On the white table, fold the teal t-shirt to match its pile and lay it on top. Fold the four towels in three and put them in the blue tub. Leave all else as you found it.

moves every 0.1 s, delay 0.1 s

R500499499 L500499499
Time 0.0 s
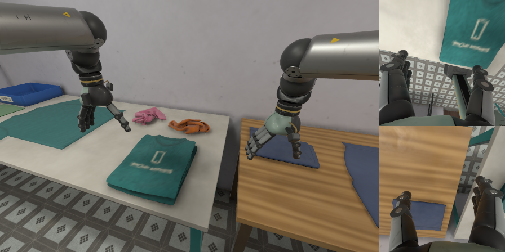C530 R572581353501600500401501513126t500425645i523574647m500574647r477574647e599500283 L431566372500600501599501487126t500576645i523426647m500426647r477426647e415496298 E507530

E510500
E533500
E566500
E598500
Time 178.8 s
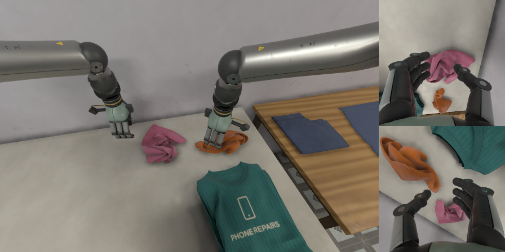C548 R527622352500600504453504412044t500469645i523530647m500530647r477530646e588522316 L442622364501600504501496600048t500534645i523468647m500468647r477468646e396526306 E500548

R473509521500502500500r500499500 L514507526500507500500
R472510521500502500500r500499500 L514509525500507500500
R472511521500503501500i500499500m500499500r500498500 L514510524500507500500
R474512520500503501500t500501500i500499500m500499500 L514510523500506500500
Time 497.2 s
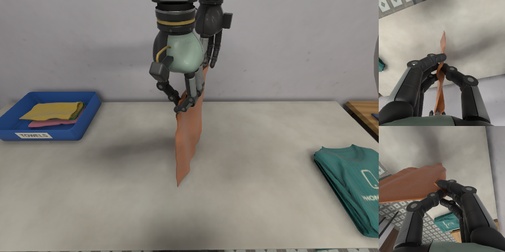C548 R517557374500600500538500592000t500496642i523500643m500513648r477501644e545493301 L499557325500600500406500534000t500506643i523499644m500488648r477497645e431480286 E500548

R487517500499491500500 L494518495501495500500
R490520501499493500500 L497519496501495500500
R497522500498497500500 L504521496500495500500
R503523500497500500500 L510524496500496500500
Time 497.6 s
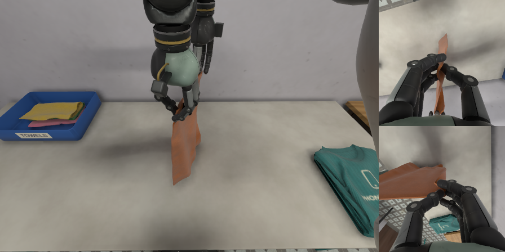C548 R512565375500600498528502596000t500496642i523500643m500512648r477501644e544497304 L497565324500600500404500527000t500506643i523499644m500488648r477496645e429484291 E500548

R509524500497501500500 L515525496500496500500
R513526500497501500500 L518527496500496500500e514510516
R515526500497501500500 L520527497501497500500
R515526499497502500500 L520527496501497500500
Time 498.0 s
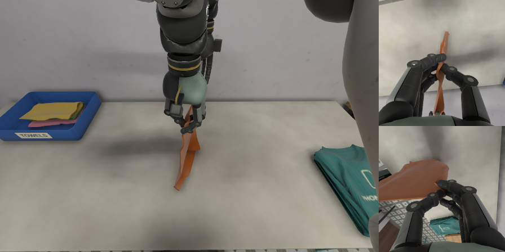C548 R515576375500600492529507595000t500496642i523500643m500512648r477501644e548502309 L503576323500600499402500521000t500506643i523500644m500488648r477496645e434488297 E500548

R516526499496502500500 L518526496
R515525499496502500500 L517525497
R516525498497502499500 L517525497500499499500
R516525497497503499500 L517525496
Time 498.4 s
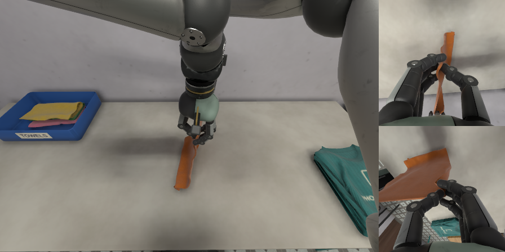C548 R521587375500599487533513594000t500496642i523500643m500512648r477501644e552508313 L511587322499600500402500519000t500506643i523500644m500488648r477496645e441494303 E500548

R516523498497503500500 L516524496501499500500
R516521498498503500500 L516522496
R516520497498503499500 L516520496e517510508
R514518497498503499500 L515518496e516510506
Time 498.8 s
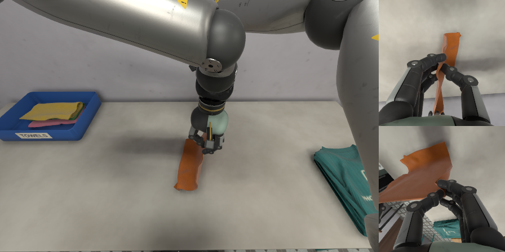C548 R527598374499598482537516591000t500496642i523500643m500512648r477501644e558513316 L518598321499600500402499518000t500506643i523500644m500488648r477496645e449499307 E500548

R513516498498502499500 L513517496e515511506
R511513498498502499500 L511514497e512510506
R506506498 L507508498e507506504
Le502503502
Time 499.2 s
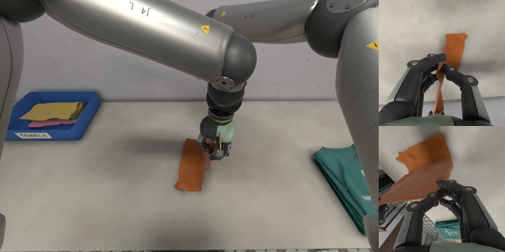C548 R533604373500598479541519589000t500496642i523500643m500512648r477501644e560516318 L523604321499600500402499518000t500506643i523500644m500488648r477496645e454502309 E500548

R499499498
hold
hold
R500499499
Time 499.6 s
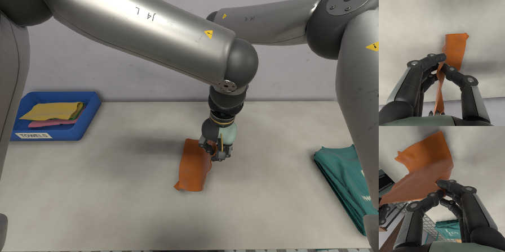C548 R533604373500598479541519589000t500496642i523500643m500512648r477501644e560516318 L523604321500600500402500518000t500506643i523500644m500488648r477496645e454502309 E500548

hold
hold
hold
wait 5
R500508498 L499505498
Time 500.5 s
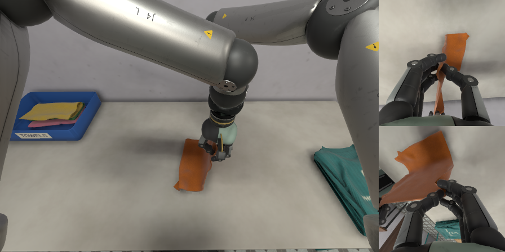C548 R533604373500598479541519589000t500496642i523500643m500512648r477501644e560516318 L523604321500600500402500518000t500506643i523500644m500488648r477496645e454502309 E500548

R500516498499500500500 L499511498
R501521499498501500500 L500515499
R501523499498501500500 L501517500
R502525498498501500500 L501518500
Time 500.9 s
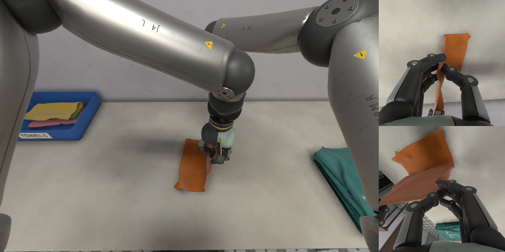C548 R533613373500597477541521589000t500496642i523500643m500512648r477501644e560522320 L524611321500600500402500518000t500506643i523500644m500488648r477496645e456506311 E500548

R503525498 L501519499
R504526498499502499500 L502519499500501500500
R505526497499502499500 L502519499e508511505
R508526497499502499500 L503520500500501499500e508510504
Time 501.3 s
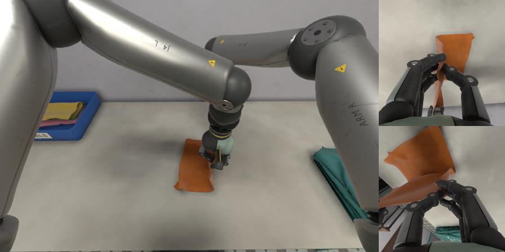C548 R535625373500597474544523587000t500496642i523500643m500512648r477501644e561529323 L524619321499600500402499519000t500506643i523500644m500488648r477496645e459511314 E500548

R511526498499503499500e503527506 L504520500500501499500e507513506
R514526499499504499500e505529506 L506520500500502499500e507515506
R518526498499505499500 L509520500500503498500
R521525498500505499500 L511519501500504497500
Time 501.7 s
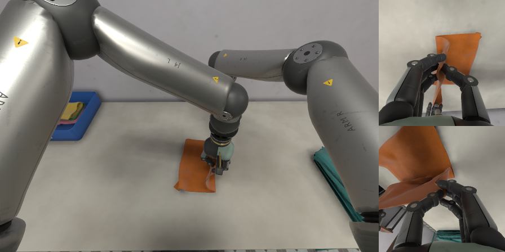C548 R541637372500596472549524584000t500496642i523500643m500512648r477501644e565539325 L528628322501600499402501522000t500506643i523500644m500488648r477496645e462516316 E500548

R521523498500504498500 L511518501500504497500
R520521498500504498500 L511517501500504497500
R519520498501505499500e508521501 L511516500500503497500
R519520498501505499500e510521500 L512514500499503498500
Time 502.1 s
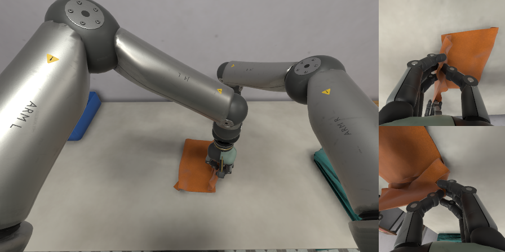C548 R550648372500596472555523580000t500496642i523500643m500512648r477501644e570548325 L533638323505600498404506527000t500506643i523500644m500488648r477496645e466524318 E500548

R520519498500505498500 L512513501500503498500
R519517498500505498500 L511513500500504498500
R517511499501504499500 L511509502500503498500
R516512498501504499500 L510509500500503499500
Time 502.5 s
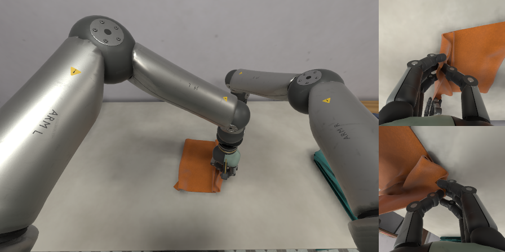C548 R558655372500596472561522576000t500496642i523500643m500512648r477501644e574553325 L539642324508600497405508532000t500506643i523500644m500488648r477496645e470528318 E500548

R515510499501504498500 L509507499500503499500
R508505499e497513501 L505504499
R502501498500500500500e495510499 Le499506501
Re495504502
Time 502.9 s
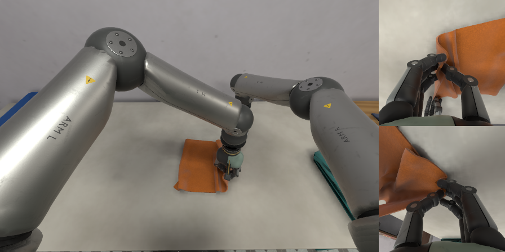C548 R562658372500596472564521574000t500496642i523500643m500512648r477501644e575556324 L541645324508600497406509534000t500506643i523500644m500488648r477496645e472531318 E500548

hold
hold
R499498499
hold
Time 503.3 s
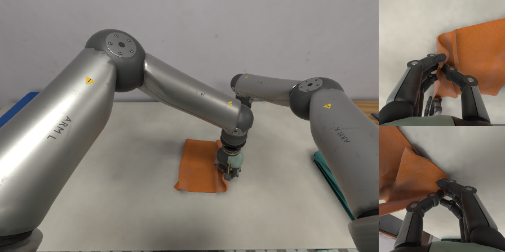C548 R563658372500596472564521574000t500496642i523500643m500512648r477501644e575556324 L541645324508600497406509534000t500506643i523500644m500488648r477496645e472531318 E500548

hold
R500498499501499500500t500509496m500488495
R501498499502499500500t500504498i500503501m500491496r500503501
R501497499503499500500t500494502i500510503m500498498r500509503
R501497499503498500500t500494502i500509503m500497498r500508503
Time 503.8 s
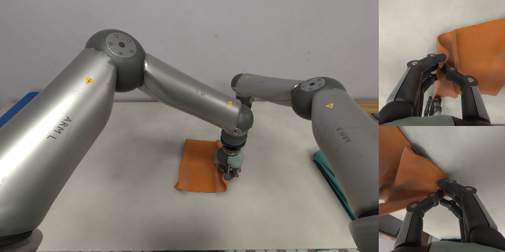C548 R563658372500597474564520574000t500495643i523501644m500512648r477502644e578555324 L541645324508600497406509534000t500506643i523500644m500488648r477496645e472531318 E500548

R501496500503498500500t500490502i500510502m500500498r500510502
R501496500503498501500t500495501i500504501m500498499r500504501
R501497499502498501500t500493500i500506501m500503499r500505500
R501498498502498500500i500502501m500502500r500502500
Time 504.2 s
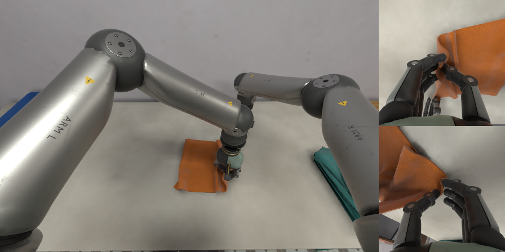C548 R564657372500598478561518577007t500486645i523510646m500511646r477511647e583553323 L541645324508600497406509534000t500505643i523500644m500488648r477498644e472531318 E500548

R500498499503498500500i500505500m500505500r500505500
R501497499t500499500i500502500m500502500r500502500
R502497498502499500500t500497500i500505500m500505500r500505500
R501496498503498500500t500499500i500503500m500502500r500503500
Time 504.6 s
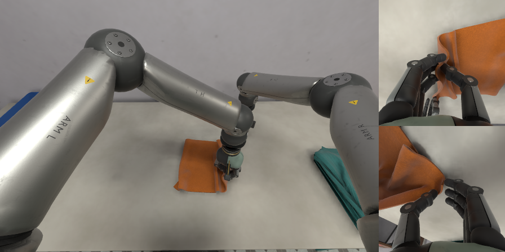C548 R565656372500598481560515579014t500482645i523514646m500514646r477514646e586552322 L541645324508600497406509534000t500505643i523500644m500488648r477499644e472531318 E500548

R501491499503496501500t500496500i500506500m500505500r500506500
R500486499504493501500t500499500i500502500m500502500r500502500
R500483499504492501500t500496500i500504500m500505500r500504500
R500482499504492501500t500498500i500501500m500502500r500501500
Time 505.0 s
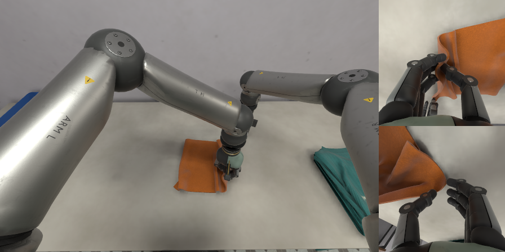C548 R566652373500599486553511584020t500480645i523519646m500518646r477519646e592547320 L541645324508600497406509534000t500505643i523500644m500488648r477499644e472531318 E500548

R501483499504492501500t500495500i500505500m500505500r500504500
R501483499504492501500t500498500i500501500m500501500r500501500
R501483499504493501500t500496500i500504500m500504500r500504500
R500484499503493501500t500493500i500506500m500506500r500507500
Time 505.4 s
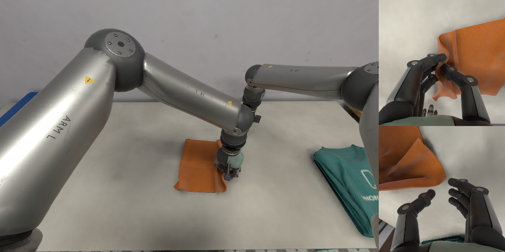C548 R566645373500600492542507590027t500477645i523522647m500522646r477521647e597542317 L541645324508600497406509534000t500505643i523500644m500488648r477499644e472531318 E500548

R499490499502495500500t500490500i500510500m500510500r500510500
R499496499t500489500i500511500m500511500r500512500
hold
Ri500505500r500505500
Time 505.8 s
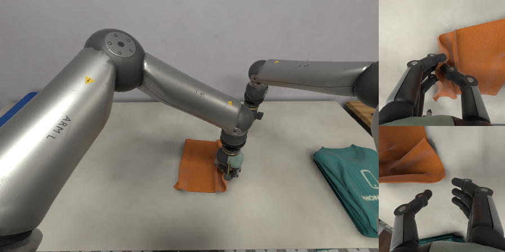C548 R566642373500600495537505593046t500467645i523531647m500532646r477532647e598540317 L541645324508600497406509534000t500505643i523500644m500488648r477499644e472531318 E500548

Rt500497500
hold
R498499499e497499501
R497498499e495498502
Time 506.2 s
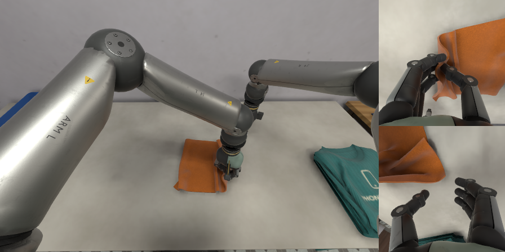C548 R566642373500600495537505593052t500464645i523534647m500534646r477535647e598540317 L541645324508600497406509534000t500505643i523500644m500488648r477499644e472531318 E500548

hold
hold
hold
hold
R499499499500478501500
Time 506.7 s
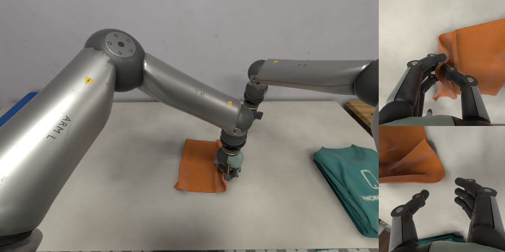C548 R566642373500600495537505593053t500464645i523535647m500534646r477535647e598540317 L541645324508600497406509534000t500505643i523500644m500488648r477499644e472531318 E500548

R499499499501456503500e498501501
R499499498501448503500
R500499498500448503500
R499498499500448503500e494497502
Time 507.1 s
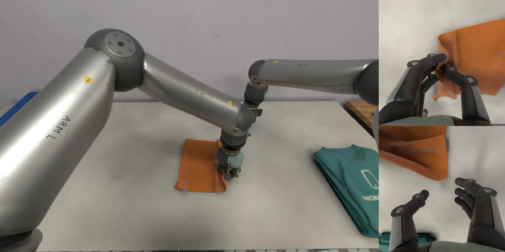C548 R566642373500600495476505597053t500464645i523535647m500534646r477535647e597538317 L541645324508600497406509534000t500505643i523500644m500488648r477499644e472531318 E500548

R499499499501448503500e499503501
R499499499501448503500
R499499499501448503500e497502502
R499499499501447503500
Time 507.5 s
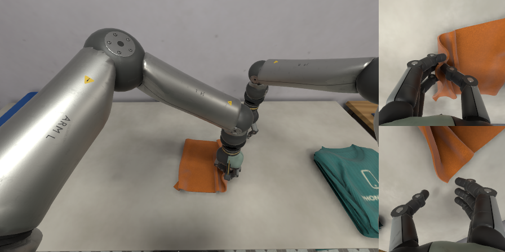C548 R566642373500600495414502552053t500464645i523535647m500534646r477535647e597538317 L541645324508600497406509534000t500505643i523500644m500488648r477499644e472531318 E500548

R500499498500448502500e496502502
R499498499501448502500e497504502
R498499499501448503500
R499499499500448503500e497503502
